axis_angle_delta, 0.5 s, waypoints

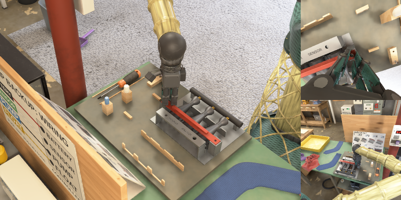R 611 -402 98, -1 0 -100, -81 -59 1, 17. Camera 1481 72 1108, -59 -37 -72, -54 84 1

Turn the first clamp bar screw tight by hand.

position: -0.3 -0.7 -0.1; rotation: 0.00 0.00 1.00 50.5; gripper: 1.7
